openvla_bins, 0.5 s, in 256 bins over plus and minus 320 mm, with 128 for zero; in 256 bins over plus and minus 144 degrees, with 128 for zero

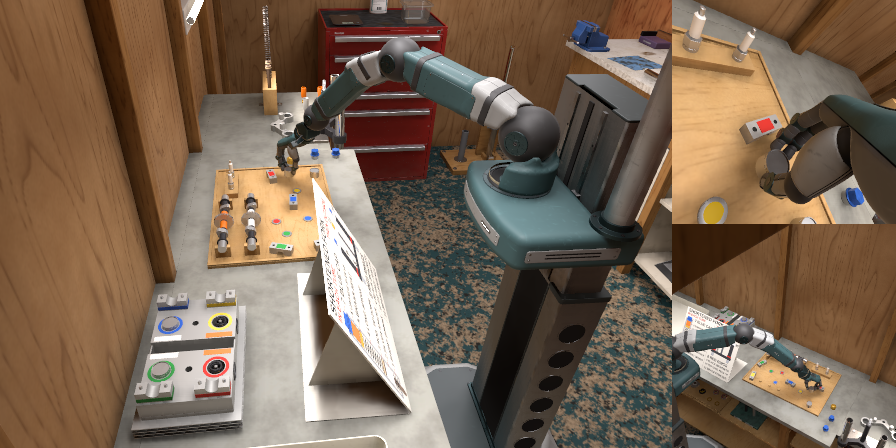R -151 -179 1599, -2 81 58, -72 -42 56, 25, tips 16 25 124, 24 65 125, 7 66 125. Base. Camera 846, 2 -81 -58

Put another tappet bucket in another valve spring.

119 138 74 128 121 123 28 128 128 128 128 128 128 128 128 128 128 128 128
